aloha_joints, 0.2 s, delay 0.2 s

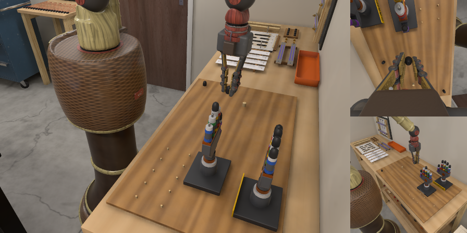R joints 5 14 34 90 1 41 90, 590 -41 262, 0 1 -100, -100 8 0, 18. Torso joints 416. Base. Camera 783 -794 693, -37 72 -58, 89 46 0
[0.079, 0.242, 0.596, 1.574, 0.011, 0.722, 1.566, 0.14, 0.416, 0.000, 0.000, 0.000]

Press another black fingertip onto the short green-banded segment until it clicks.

[0.214, 0.216, 0.528, 1.534, 0.003, 0.861, 1.438, 0.12, 0.416, 0.000, 0.000, 0.000]
